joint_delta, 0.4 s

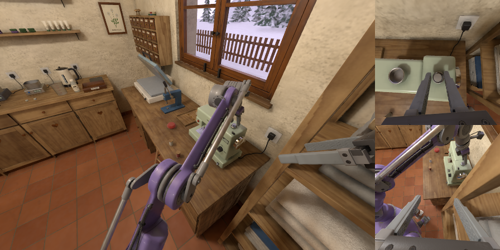R joints 36 -24 41 40 78 104, 268 -182 528, 46 39 -80, 58 -81 -6, 80. L joints -23 41 64 5 61 163, 644 -119 306, 33 -26 -91, -61 -79 0, 30. Torso joints 315. Camera 41 18 756, 75 16 -64, 21 -98 0

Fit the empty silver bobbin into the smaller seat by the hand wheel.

R500500500500500500500 L500500500500500500470
